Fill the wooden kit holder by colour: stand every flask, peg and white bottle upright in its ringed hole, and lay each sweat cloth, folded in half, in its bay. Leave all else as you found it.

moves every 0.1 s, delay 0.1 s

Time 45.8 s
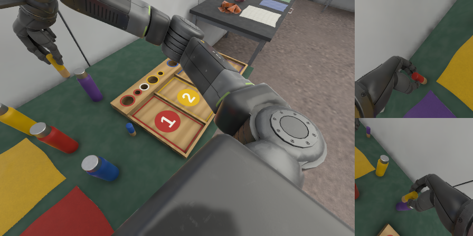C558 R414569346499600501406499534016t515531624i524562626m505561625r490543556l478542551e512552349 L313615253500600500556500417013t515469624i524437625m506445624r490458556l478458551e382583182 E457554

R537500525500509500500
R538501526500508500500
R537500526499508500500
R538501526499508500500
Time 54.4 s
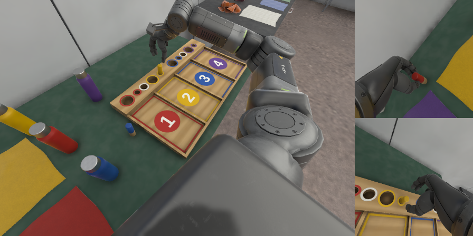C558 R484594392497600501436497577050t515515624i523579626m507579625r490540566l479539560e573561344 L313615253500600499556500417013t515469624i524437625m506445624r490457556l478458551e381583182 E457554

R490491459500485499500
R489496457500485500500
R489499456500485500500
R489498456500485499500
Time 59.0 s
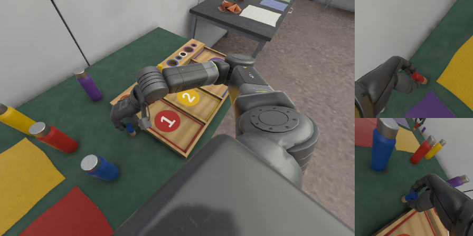C558 R460615311500600500400500493019t515528625i524562626m507562626r490540566l479539560e555576348 L313615253500600500556500417014t515469624i523437626m506445624r490457556l478458551e381583183 E457554

Rt502519494i499492497m499492496
Rt501517495r500500497
Ri498491497m500491496r500500497l501500497
Rm500492497
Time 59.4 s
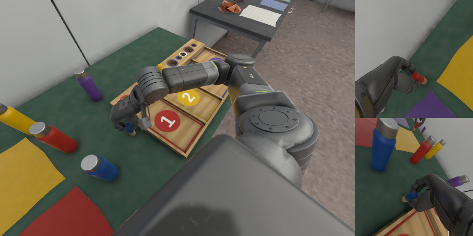C558 R460615311500600500400500493016t515531624i524562625m506562625r490540563l479539557e555576348 L313615253500600500556500417014t515469624i523437626m506445624r490457556l478458551e381583183 E457554

Rr500500497
Rr500500497l500500498 L501497500
R502495500 L501493500
R502490500r500501497l500500498 L501487500
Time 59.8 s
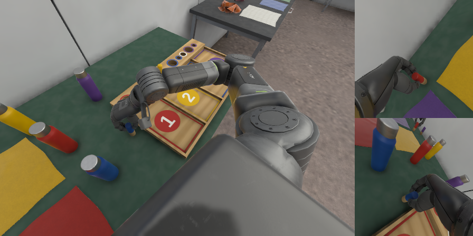C558 R460615311500600500400500493016t515531624i523562625m506562625r490540560l479539554e555576348 L313614253500600500556500417014t515469624i523437626m506445624r490457556l478458551e381583183 E457554

R501480500 L501476499
R501472500 L501466500
R501465500r500501499l500501499 L502458500
R502461501e494479506 L502452500t501490498i499510497m500500501
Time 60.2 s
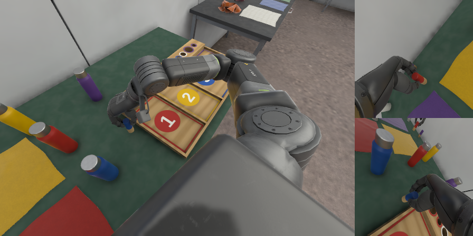C558 R460606312500600500400500493016t515531624i523562625m506562625r490541557l479539552e554573349 L313604253500600500556500417014t515469624i523437626m506445624r490457556l478458551e380580183 E457554

R504460506 L502450500
R506462512r499501499l500501499 L503451502
R510468521500503500500 L508451505
R512475528500507500500 L513453508
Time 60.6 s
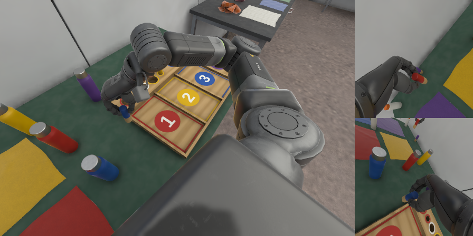C558 R462590315500600500400500493016t515531624i523562625m506562625r490542557l478541551e553565351 L313584254500600500556500417014t514469624i524437626m506444625r490457556l478458551e377572187 E457554

R515484533500510500500 L520458514500501500500
R516490536500511500500 L526464519500502500500
R516496537500511500500 L532474524500504500500
R516498538500511500500 L536483526501505500500e499498509
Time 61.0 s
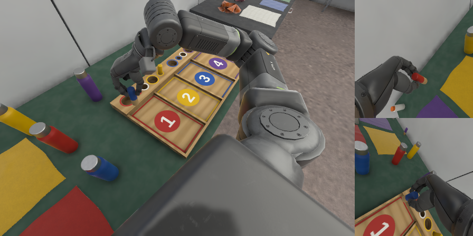C558 R468584331500600500400500510016t515531624i523562625m506562625r490542556l478541551e565560348 L324567262500600500554500416013t514469624i524437626m506444625r490457556l478458551e375565194 E457554

R516498538501511500500 L539492528501505499500t503489497m500501499
R516498537501511501500 L540496528501505499500t504487496i498511496m500502498
R516498537501511501500 L540499529500505499500t504485496i498512496m500503498
R516499537500511500500 L539500529500505499500t504485495i497513495
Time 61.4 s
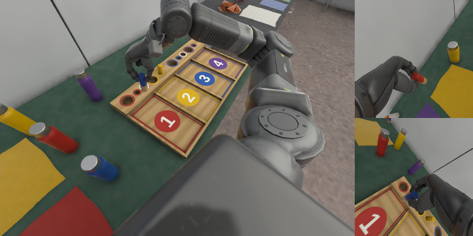C558 R474584345499600500403499524016t515531624i523562625m506562625r490542556l478541551e572559346 L338565272500600501548501412013t515469624i524437626m506445624r490457556l478458551e375566196 E457554

R516498537500510500500 L539500529500505499500
R516498536501510500500 L539500528501505500500m500501500
R516498537501511500500 L540499528501505500500
R516498537501511500500 L539500528501505499500t503488497i499512496m500499500
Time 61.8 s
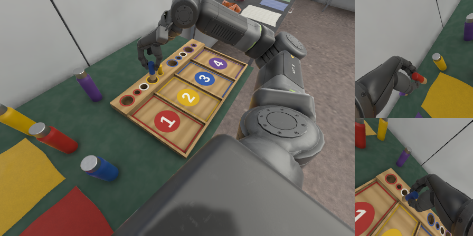C558 R481583361500600501408499538016t515531624i523562625m506562625r490542556l478541551e578557343 L354565284500600501542501409012t515469624i523437625m506446624r490457556l478458551e376569204 E457554

R516498537501511500500 L539500528500505499500t502490498i499511497m500498501
R515498536501511500500 L538500528500505499500
R515498536500511500500e502496499 L539499528501505500500
R515498536500511500500 L538499527501505500500m500501499
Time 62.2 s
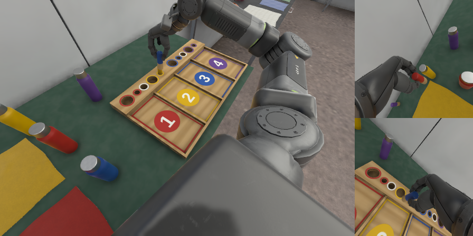C558 R487583377500600501415499553016t515531624i523562625m506562625r490542556l478541551e580557341 L371566296502600501535500406014t515469625i524437626m506444625r490457556l478458551e377570214 E457554

R515497536501511500500 L539500527501505499500
R515498536501511500500 L538500528501505499500
R515498536501511501500t500516495r500501499l500501500 L538500528501505499500t503488496
R515497536501511500500 L538500528501505500500i498511496
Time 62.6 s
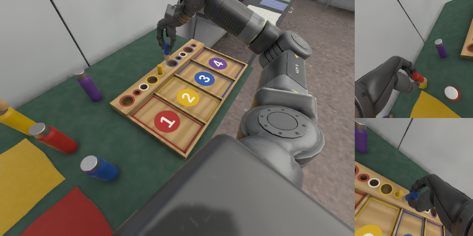C558 R494583393500600501425499566016t515531624i523562625m506562625r490542556l478541551e580556341 L387566308502600502528501404013t515469625i524437626m506445624r490457556l478458551e381570225 E457554

R515497535501510500500 L538500527501505500500
R514497536501511500500 L539500527500505499500t503488497
R514497535501511500500 L538499527500505499500
R515497535501511500500 L538499527501505500500e515492526
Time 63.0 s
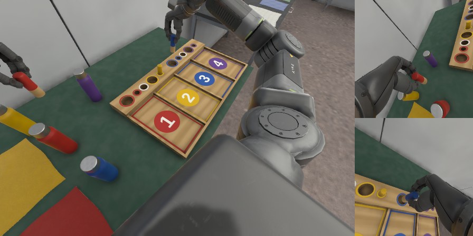C558 R500583408499600501436499577016t514531624i523562625m506562625r490543556l478542551e576557343 L404567320503600502521501402013t515469624i524437625m506445624r490457556l478458551e387570237 E457554

R515499536501511500500 L538499527501505500500t503487496i498512496e510484520
R514502534501510500500 L538500527501505499500t503486496e507477517
R512511529501508500500e489501505 L538500527501505499500t504485496i498513496m500501500e513481521
R510521523501506500500 L537500527501505499500m500502500e520489525
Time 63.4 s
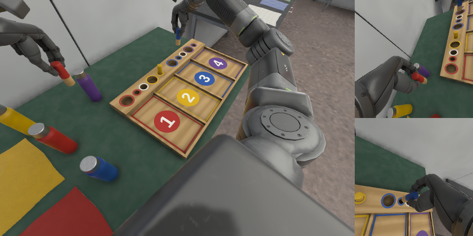C558 R507584424499600501448498585016t514531624i523562625m506562625r490543556l478542551e570557345 L421567332503600502514501401013t515469624i524437625m506445624r490457556l478458551e392563247 E457554

R506526513 L538499527501505500500
R502528504 L539499527502505500500i497514495
R500521499 L539499527502505500500e525487524
R500512498 L538500527501505499500e522477520
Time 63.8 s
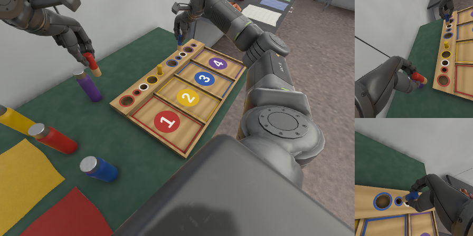C558 R509596429499600502451498587016t514531624i523562625m506562625r490543556l478542551e569560345 L439567346504600503505502400012t516469624i524437626m506446624r490457556l478458551e404558259 E457554

R500504498 L537502526501505499500e520470517
L535508525501504499500e521473515
L530520521501503500500e519479513
L524531516501502500500e514488508
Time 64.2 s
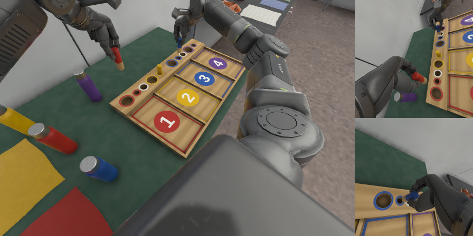C558 R509598429499600502451498587016t514531624i523562625m506562625r490543556l478542551e569561345 L453570356505600503499503400012t516469624i524437626m506446624r490457556l478458551e410548264 E457554

L513540509e505495502
L505544503e500503500
L500543499e498513500
L499536498e499517500
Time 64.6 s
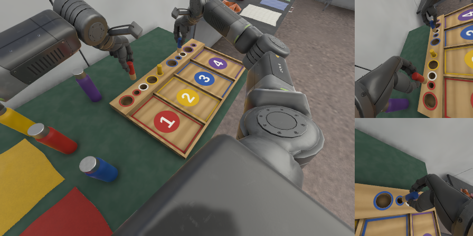C558 R509598429499600502451498587016t514531624i523562625m506562625r490543556l478542551e569560345 L458588359504600503498503400012t516469624i524437626m506446624r490457556l478458551e413546266 E457554

L499525498
L500515498
hold
L500501498
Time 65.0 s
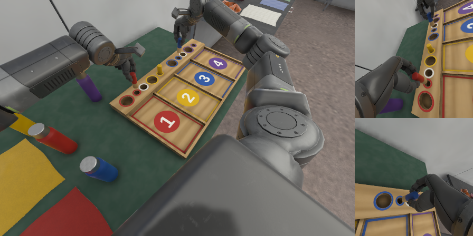C558 R509598429499600502451498587016t514531624i523562625m506562625r490543556l478542551e569560345 L458598359505600503498503400012t516469624i524437626m506446624r490457556l478458551e412551266 E457554

Lt503485495m500499500
hold
hold
hold
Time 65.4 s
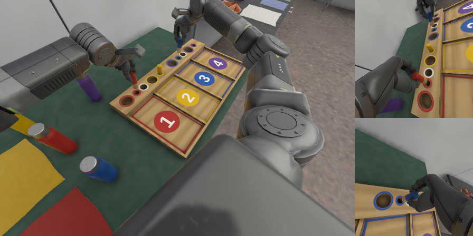C558 R509598429499600502451498587016t514531624i523562625m506562625r490543556l478542551e569560345 L458598359505600503498503400012t515468624i524437626m506445624r490457556l478458551e412552266 E457554

R499498498 L499499498
L498499497
hold
hold
hold
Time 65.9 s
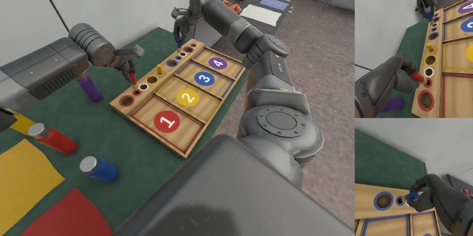C558 R509598429499600502451498587016t514531624i523562625m506562625r490543556l478542551e569560345 L457598359505600503498503400012t515468624i524437626m506445624r490457556l478458551e412552265 E457554

R500501498 L500501499
R499504498 L500505499
R499509498500500499500 L500509498500500499500
R499511498 L500510498
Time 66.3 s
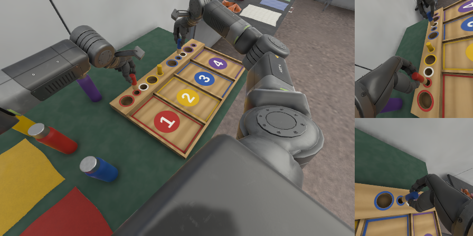C558 R508599428499600502451498587016t514531624i523562625m506562625r490543556l478542551e569561345 L457600359505600503498503400012t515468624i524437626m506445624r490457556l478458551e412553265 E457554

R499510498 L499509499
R499508498 L499507499
R499506498 L500506498
R500505498 L500505498
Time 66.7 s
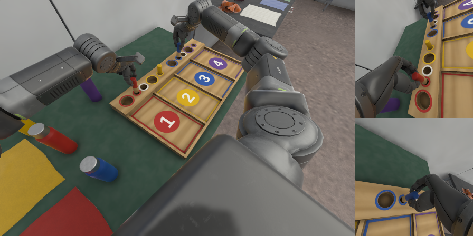C558 R508604428500600502451498587016t514531624i523562625m506562625r490543556l478542551e569562345 L457604359506600503498503400012t515468624i524437626m506445624r490457556l478458551e412555265 E457554

R500504498t502516495i499491497m500491496 L500504498
R500503498 L500503499
R500503499 L500503499
R500503499 L500503499
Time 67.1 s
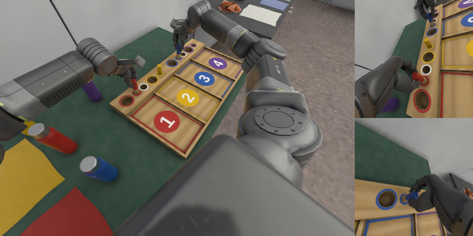C558 R508607428500600502451498587016t515531624i524562625m506562625r490543556l478542551e569563345 L457606359506600503498503400012t515468624i524437626m506445624r490457556l478458551e412557265 E457554

R500502498 L500503498
R500501498
L500500498
hold
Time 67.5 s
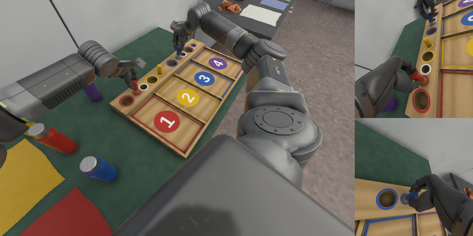C558 R508608428500600502451498587016t515531624i524562625m506562625r490543556l478542551e569564345 L457608359506600503498503400012t515468624i524437626m506445624r490457556l478458551e412558265 E457554

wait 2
R500500499 L500501499
R500503498 L500503499
R500506498 L500507498
R500508498 L500508498
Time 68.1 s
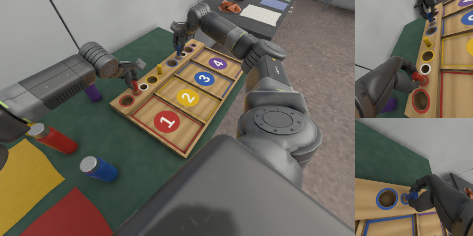C558 R508609428500600502451498587016t515531624i524562625m506562625r490543556l478542551e569564345 L457609359506600503498503400012t515468624i524437626m506445624r490457556l478458551e412558265 E457554

R499507499 L499508498
R499504499 L499505499
R500501499
hold
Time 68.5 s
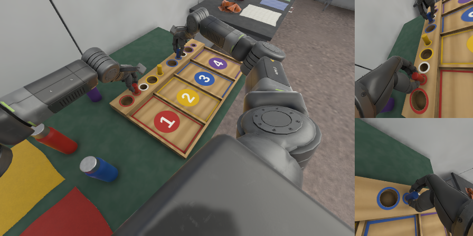C558 R508612428500600502451498587016t515531624i524562625m506562625r490543556l478542551e569565345 L457612359506600503498503400012t515468624i524437626m506445624r490457556l478458551e412560265 E457554

R500499498
hold
Rt501512497i498493498m500493497 Lt503489497i498511496
Rt500504499i499498499m500498499 Lt501496499i499504499
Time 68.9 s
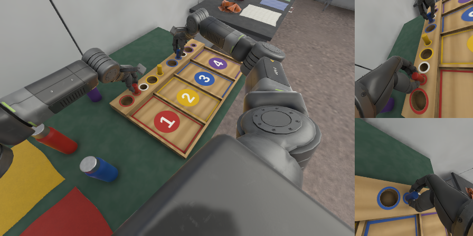C558 R508613428500600502451498587016t515531624i524562625m506562625r490543556l478542551e569565345 L457612359506600503498503400012t515468624i524437626m506445624r490457556l478458551e412560265 E457554

Rt500499500i500501500m500501500 Lt500501500i500499500
Rt500499500 Lt500501500i500499500m500498500
Rt500499500i500502500m500502500 Lt500502500i500498500m500497500
Rt500498500i500502500m500502500 Lt500502500i500498500m500496500
